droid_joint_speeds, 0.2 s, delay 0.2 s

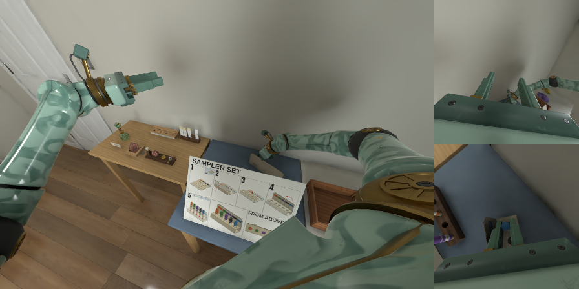R joints 48 65 -83 70 -89 26 -29, 479 -491 69, 49 14 -86, 28 -96 1, 15. L joints 67 10 -42 71 132 -60 142, 566 -83 537, 7 -100 3, -100 -7 5, 50. Torso joints 438. Base. Head -28 45. Camera 108 -38 697, 62 -33 -71, -47 -88 0

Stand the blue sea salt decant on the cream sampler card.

[0.00, 0.00, 0.00, 0.01, -0.01, -0.01, 0.02, 0.72, 0.00, 0.00, 0.00, 0.00, 0.00, 0.00, 0.00, 0.54, 0.000, 0.000, 0.000, 0.00, 0.00, 0.00]
